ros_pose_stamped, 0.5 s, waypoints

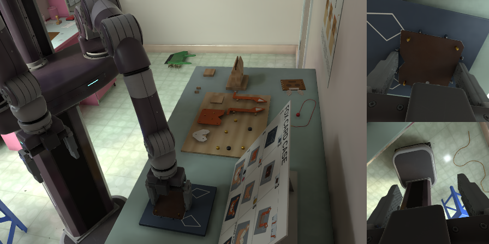R 287 -169 221, 0 0 -100, 0 -100 0, 94. L 476 22 25, 0 0 -100, -90 -43 0, 94. Base. Camera 962 -363 746, -58 57 -59, 75 65 -11
right_pose: {position: {x: 0.2874, y: -0.1695, z: 0.2213}, orientation: {x: 1.000, y: 0.000, z: -0.001, w: 0.000}}
right_gripper: {position: 0.0940}
left_pose: {position: {x: 0.4759, y: 0.0216, z: 0.0249}, orientation: {x: -0.846, y: 0.533, z: -0.002, w: 0.000}}
left_gripper: {position: 0.0940}
base: {forward: 0.0000, left: 0.0000, turn_left: 0.000}

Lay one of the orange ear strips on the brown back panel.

right_pose: {position: {x: 0.2874, y: -0.1698, z: 0.2212}, orientation: {x: 1.000, y: 0.000, z: -0.001, w: 0.001}}
left_pose: {position: {x: 0.4673, y: 0.0673, z: 0.0590}, orientation: {x: -0.877, y: 0.480, z: -0.003, w: 0.001}}
left_gripper: {position: 0.0540}
base: {forward: -0.0001, left: 0.0000, turn_left: 0.000}
